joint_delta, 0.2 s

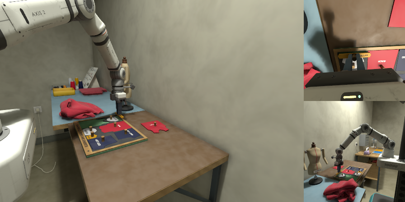R joints -41 58 80 0 42 40, 539 418 52, 1 0 -100, 3 -100 0, 12. Torso joints 578. Base. Camera 228 -401 336, 53 81 -24, 84 -55 2

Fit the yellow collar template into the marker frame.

R493511493501495507488 B500500500
